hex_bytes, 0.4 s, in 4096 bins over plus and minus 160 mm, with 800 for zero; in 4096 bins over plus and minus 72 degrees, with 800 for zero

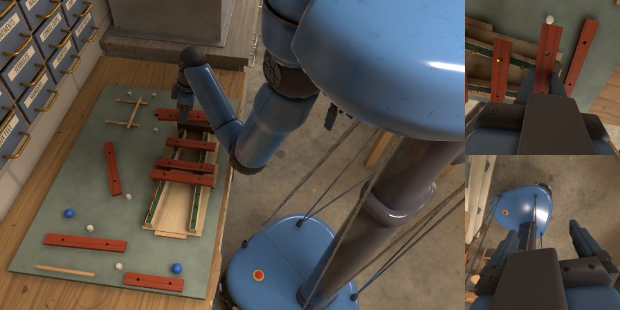R 399 833 812, 0 100 0, 83 0 55, 94. L -125 822 802, -17 98 1, 3 -1 100, 29. Base. Camera 930, 3 79 61, 100 -4 0

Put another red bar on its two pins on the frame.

8008008008008008000007453AD7517F67FE872FFF800800800
